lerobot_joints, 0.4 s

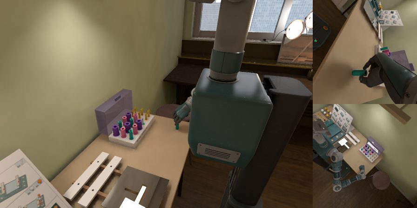R joints -49 32 46 114 92 -70 -107, 245 -408 53, 38 -13 -91, 33 94 0, 11, tips 15 29 125, 15 66 125, 7 43 74, -10 40 66, -21 39 60. Torso joints 755. Base. Camera 66 455 687, 31 -81 -49, -94 -35 -1
{"j1.pos": -49.3, "j2.pos": 31.7, "j3.pos": 45.9, "j4.pos": 113.8, "j5.pos": 91.6, "j6.pos": -70.4, "j7.pos": -107.0, "grip.pos": 11, "thumb_x.pos": 15.0, "thumb_y.pos": 28.8, "thumb_z.pos": 124.6, "index_x.pos": 15.1, "index_y.pos": 65.7, "index_z.pos": 125.5, "middle_x.pos": 6.7, "middle_y.pos": 43.1, "middle_z.pos": 73.8, "ring_x.pos": -9.8, "ring_y.pos": 40.1, "ring_z.pos": 66.0, "little_x.pos": -21.5, "little_y.pos": 39.3, "little_z.pos": 59.9, "t1.pos": 755.5, "forward.pos": 0.0, "left.pos": 0.0, "turn_left.pos": 0.0}

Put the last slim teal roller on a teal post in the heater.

{"j1.pos": -49.2, "j2.pos": 31.7, "j3.pos": 45.9, "j4.pos": 113.6, "j5.pos": 91.7, "j6.pos": -70.4, "j7.pos": -107.2, "grip.pos": 0, "thumb_x.pos": 15.9, "thumb_y.pos": 35.2, "thumb_z.pos": 122.9, "index_x.pos": 16.0, "index_y.pos": 58.0, "index_z.pos": 123.9, "middle_x.pos": 6.7, "middle_y.pos": 43.1, "middle_z.pos": 73.9, "ring_x.pos": -9.8, "ring_y.pos": 40.1, "ring_z.pos": 65.0, "little_x.pos": -21.5, "little_y.pos": 39.3, "little_z.pos": 58.9, "t1.pos": 755.5, "forward.pos": -0.2, "left.pos": -0.1, "turn_left.pos": 0.0}
